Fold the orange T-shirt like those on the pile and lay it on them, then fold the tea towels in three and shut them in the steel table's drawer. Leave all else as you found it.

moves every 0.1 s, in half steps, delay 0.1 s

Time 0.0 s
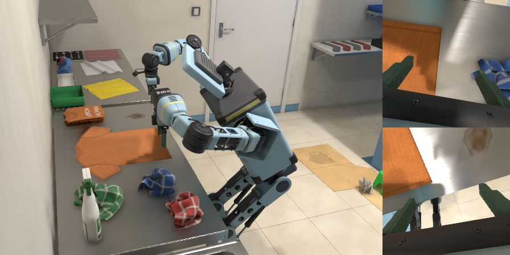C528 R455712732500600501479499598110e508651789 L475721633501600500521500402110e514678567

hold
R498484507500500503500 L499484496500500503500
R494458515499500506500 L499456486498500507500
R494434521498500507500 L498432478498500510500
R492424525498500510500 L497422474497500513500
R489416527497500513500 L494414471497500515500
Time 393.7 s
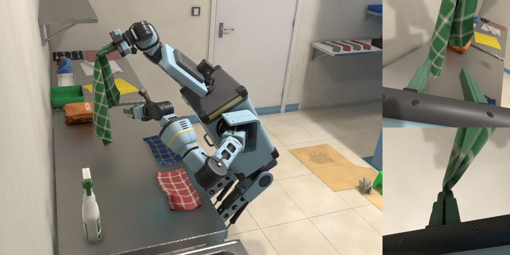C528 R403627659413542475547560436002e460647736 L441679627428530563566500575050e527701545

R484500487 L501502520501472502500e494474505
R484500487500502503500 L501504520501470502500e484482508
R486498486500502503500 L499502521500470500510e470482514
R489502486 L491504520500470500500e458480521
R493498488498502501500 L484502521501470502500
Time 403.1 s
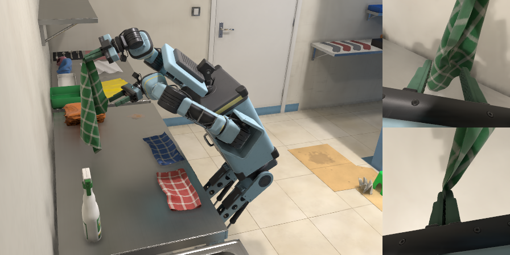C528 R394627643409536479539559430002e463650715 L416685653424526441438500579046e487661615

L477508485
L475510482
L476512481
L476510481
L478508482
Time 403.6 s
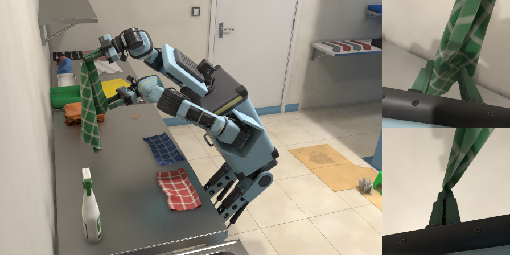C528 R394627643409536479539559430002e463650715 L410687648424526440438500579042e486663613

L481508487
L489504493
hold
L500500500
hold
L500500500500500500478
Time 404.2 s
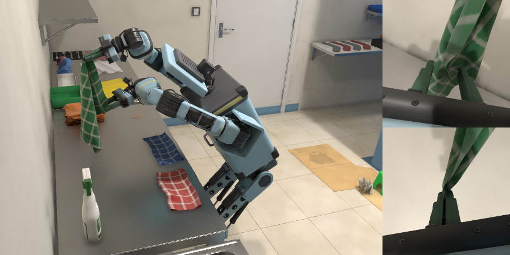C528 R394627643409536479539559430002e463650715 L407688646424526441438500579042e486665612

hold
hold
hold
hold
hold
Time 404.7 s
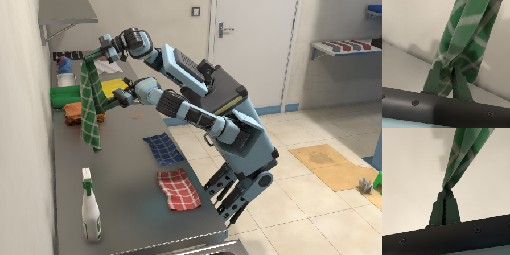C528 R394627643409536479539559430002e463650715 L407688646424526440438500579020e486665612

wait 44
L500500500500500500490
L500500500500500500490
L500500500500500500493
L500500500500500500495
hold
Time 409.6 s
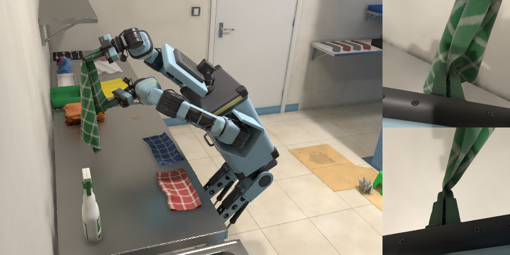C528 R394627643409536479539559430002e463650715 L407688646424526440438500579003e485665612

hold
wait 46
R500502503489504496500 L501496489496506495500
R498502507477510491500 L504490476490512490500
R496504508473512489500 L504486471488512489500
R498504507474512490500 L504488471488512489500
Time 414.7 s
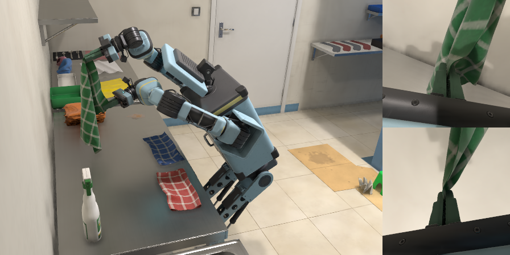C528 R393628645410539479538545419002e462651715 L408686642421527445445510583003e488662606

R496504508474512490500 L504488473489512486500
R496504508473512489500 L504488473489514486500
R496504508471512490500 L506488472488514489500
R496504508471512490500 L504488471488512489500
R497504505473512489500 L503490472490512488500
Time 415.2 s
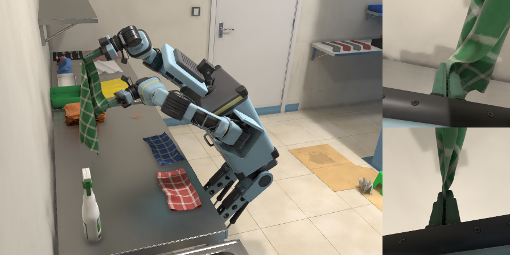C528 R392629647412542479531518407002e461652716 L409683634418531451457525587003e493659596

R496504508473512489500 L504488473490512488500
R498504507474510490500 L506488472488512489500
R496504508474510490500 L504486473488514489500e515508462
R496506508474514487500 L503484475487514485500e514512463
R496508508476514486500 L498482476486514483500e512510470
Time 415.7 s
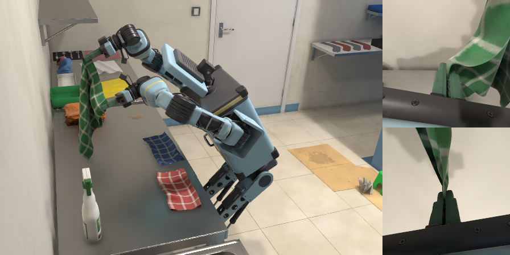C528 R391630649414545478522494403002e460653717 L410680628417536457471538588003e497659586

R498508510476514486500 L499478477485514484500e510510471
R497510513476516486500 L501480479485516484500
R497510513476516486500 L499478480486516483500
R498510510476514486500 L501478479486514483500e512502483
R498508510477514485500 L501478479486514483500e504510483
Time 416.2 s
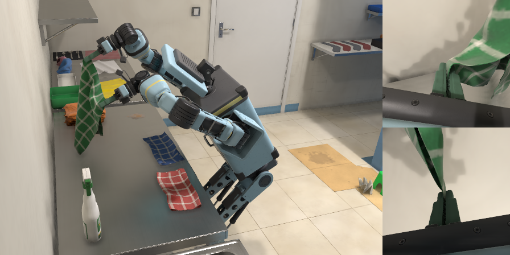C528 R391633652417551478506469405002e459654718 L410674622417543464491553584003e501660580

R498510510477516485500 L499480477486514483500e507506484
R498508507476516486500 L499480477486516483500
R498510510476514486500 L501480479485516484500
R498510510477514488500 L502478477485514484500
R498510510477514488500 L501478479485514481500
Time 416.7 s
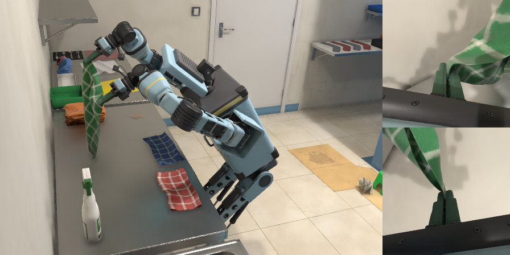C528 R390635654421557477488449415002e458655718 L410668615420551469511564576003e503660577

R498508510476516486500 L499478477485516481500
R498508510477516485500 L501478479486516483500e502500499
R498512507479518487500 L500476482485516484500e494508499
R499514506479518487500 L496478485485518484500
R498516507480520485500 L494478489486518486500
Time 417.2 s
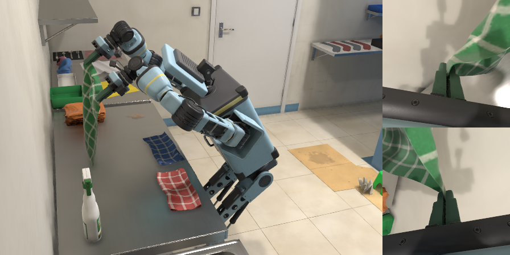C528 R390638656425562476469435431002e456657719 L410662610425560473534570563003e503659578

R499516508481522487500 L495474491484518487500
R499514506481520487500e501498502 L497474490484518487500
R499514506481520487500 L497476487485518484500
R501516507480520485500 L495476488485520484500
R499516506480520485500 L495474491484520487500
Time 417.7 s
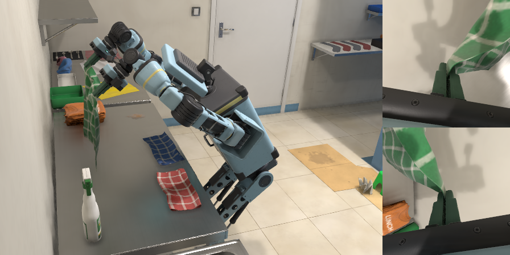C528 R390642658429567479448430451002e456657719 L408655607429567477553572545003e503656582

R499516506480522485500 L497474490484518487500
R501516504481522487500 L497476490486518486500
R499516506481520487500 L495476488485518484500
R499514506481518487500 L495476488484518487500
R498508504490512490500 L498486494491510492500
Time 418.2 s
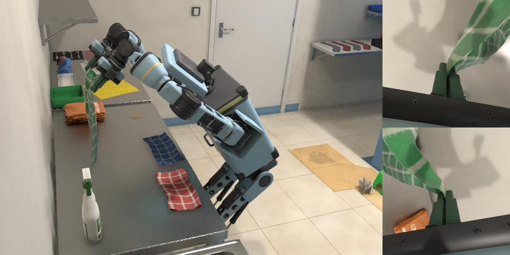C528 R389647660435573479432431476002e455659719 L407649604435573479569569524003e501652590

hold
hold
hold
hold
hold
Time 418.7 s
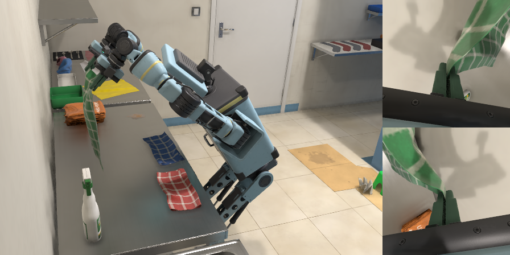C528 R389647660435573479430432478002e455659718 L407648604435573479570568523003e501652591

hold
hold
L500500500500502500500
hold
hold
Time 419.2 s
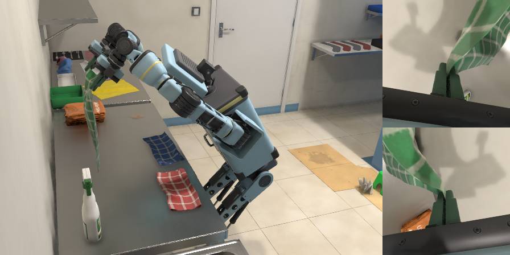C528 R389647660435573479430432477002e455659718 L407648604435573480570568522003e501652591

hold
hold
hold
hold
hold
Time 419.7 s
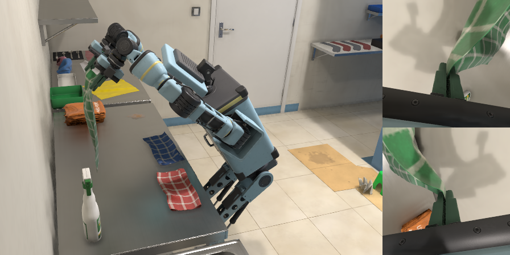C528 R389647660435573479430432477002e455659718 L407648604435573480570568522003e501652591

hold
hold
hold
hold
hold
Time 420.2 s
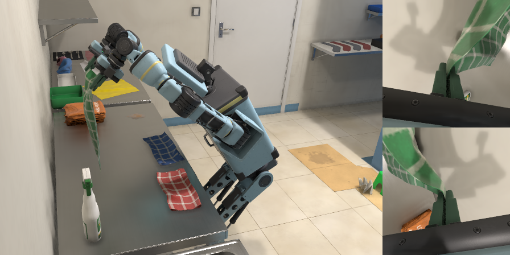C528 R389647660435573479430432477002e455659718 L407648604435573480570568522003e501652591

hold
hold
hold
hold
hold
hold
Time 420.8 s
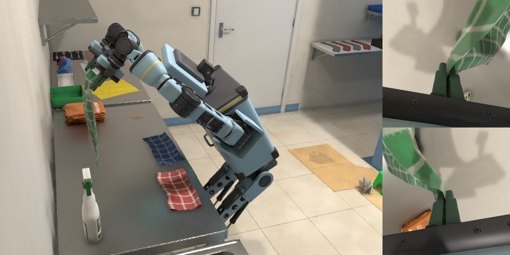C528 R389647660435573479430432477002e455659718 L407648604435573480570568522003e501652591

hold
hold
hold
hold
hold
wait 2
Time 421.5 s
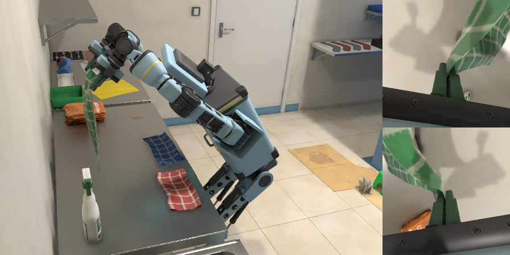C528 R389647660435573479430432477002e455659718 L407648604435573480570568522003e501652591

hold
hold
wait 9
R483508496497500505500 L484506493498500504500
R467514491495500509500 L466512487496500508500
R458518490496500511500 L457516486498498510500
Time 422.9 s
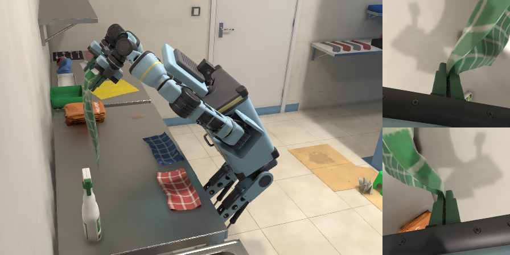C528 R386648659433571478433429479002e454661719 L404650602433571479568570521003e500654591

R458516490496500511500 L459514487498500510500
R460514489496500511500 L462514485496500511500
R468516490498500510500 L470516488498500510500
R507530502498502501500 L506530501498500501500
R548544518501502492500 L548544515501500492500
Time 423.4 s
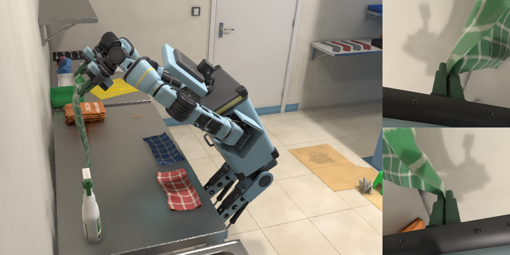C528 R379654657428565477438424481002e450666720 L397655600429566477563575520003e498658588

R571548527504500486500 L573546523504500486500
R578544526506500482500e481520544 L579544523507500484500
R565538522504500483500 L565540519506500485500
R550534516504500486500 L548534515503500487500
R540532514504500489500e494506521 L541530513504500489500
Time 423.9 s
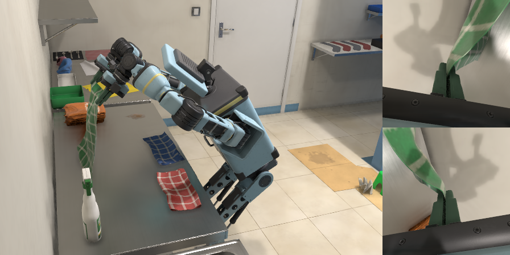C528 R396665663436574479429433478002e444673731 L414666605437575479571567523003e504660576

R543530514504500489500e497496525 L543532514504500489500
R550538516504500489500e499492537 L548540515504500489500
R556550518504500486500e500494544 L555550517504500486500
R558556520506500485500e501492543 L558556517504500486500
R558556520506500485500e504490543 L556558518504500486500
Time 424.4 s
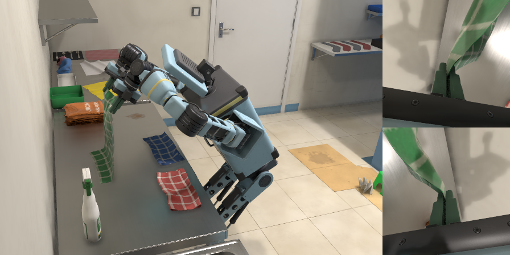C528 R410677667444581482423441476002e444672742 L428678609445582482578558525003e508663569

R558558520504500486500e506488542 L559558519504500486500
R558558520503500485500e502498534 L559558519503500485500
R561560520504500483500e503498529 L559560519504500483500
R563564521504500483500e503500529 L562564519504500483500
R566564521504500483500e500506526 L565566519506500485500
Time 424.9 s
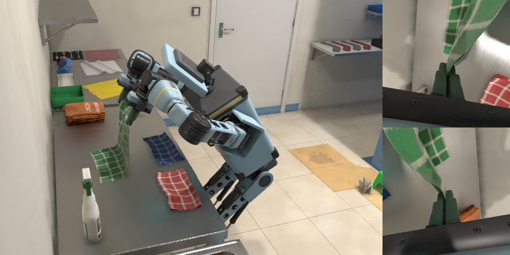C528 R428696673457589486415454474002e445671751 L446696615458589486585545527003e511668563

R565564522506500485500 L565564519506500485500
R563564521506500485500 L563564521504500483500e510514484
R563562521504500483500 L562564519504500483500
R551550518504500483500 L550552516504500486500
R539542512506500485500 L540542514504500486500
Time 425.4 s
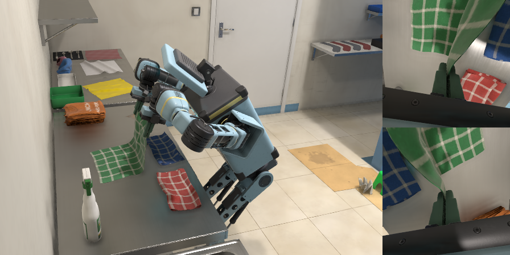C528 R443710678468594489410467472002e443676755 L461711620469594489590533529003e513673559

R532538510504500486500 L533536512506500485500
R529534510505500488500 L528534508504500486500
R518520506504500492500 L518520506
L507506502500500497500
L500500500502500499500
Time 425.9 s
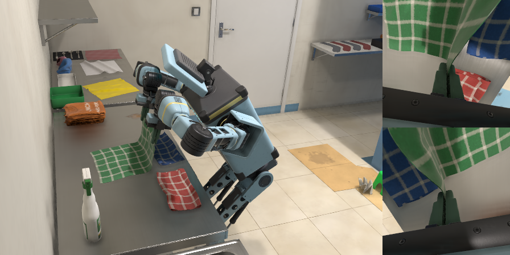C528 R449717679476597493407475471002e442680755 L467718622477597492592524529002e513675558

hold
L500500500
hold
R497506497501498494500 L500506497502498496500
R490518490504494483500 L502518493506494485500
R482526484508490475500 L501528489509492477500
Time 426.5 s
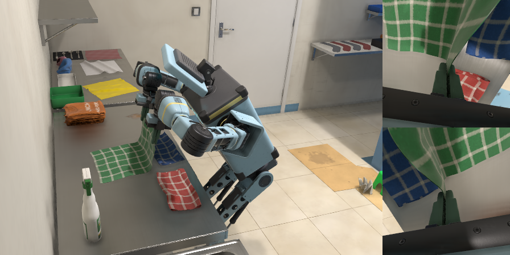C528 R448719679482598493407481469002e442682754 L467720621482598494593519532002e513677558

R479530481511490473500 L503530487510492474500
R478526482511492476500 L497528487511492476500
R475522485508494478500e494516474 L484522487509494477500
R470522486508496481500e497508477 L475520485509496480500
R467522485508496481500e499498470 L470522486508498481500
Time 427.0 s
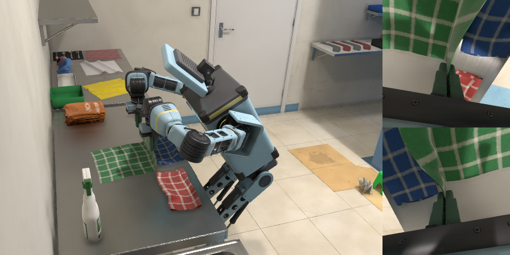C528 R441725674505600502408505462002e440687747 L464727618505600503592495538002e510683557

R466522484508496481500e499498467 L470522486508498481500
R466520484508498481500e499502464 L470520486508498481500
R470522486509498482500e500508462 L473520486508498481500e480510514
R476522489509498482500e501504466 L476524489507498484500e480516514
R477524491507500484500e502500467 L477522491507500484500e479520515
